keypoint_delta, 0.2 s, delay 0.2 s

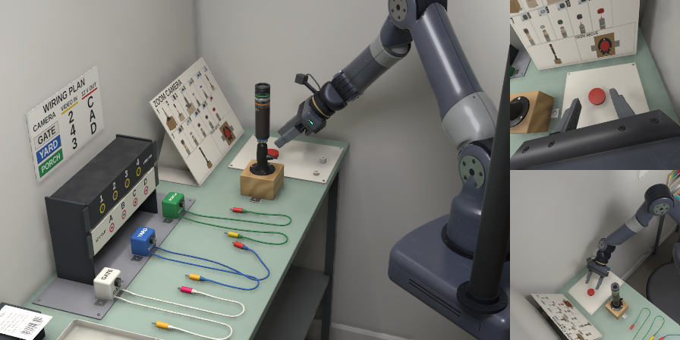R 66 855 1710, -72 69 11, 15 0 99, 56. Camera 912, 0 49 87, 100 0 0

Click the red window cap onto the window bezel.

R496506500500500500499500500
